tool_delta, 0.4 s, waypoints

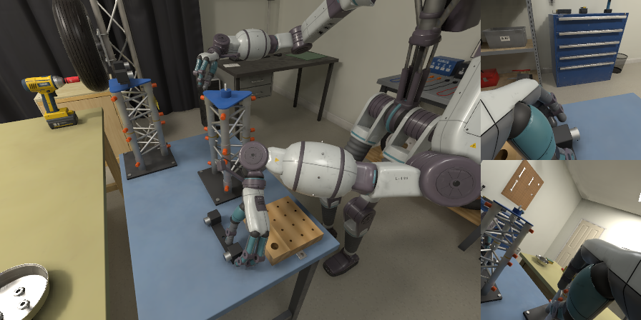R -166 310 977, -23 82 -52, -33 -57 -75, 11, tips 21 36 153, 23 81 155, 9 54 92. L -14 547 336, -42 87 -25, -50 0 86, 48, tips 21 -24 153, 33 -93 155, 9 -92 154. Base. Camera 1283, 0 60 80, 100 1 0

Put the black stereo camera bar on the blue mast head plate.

R500500500500500500501t500500500i500500500m500500501 L496501506500500500499t500500500i500501500m500501500 B500500500
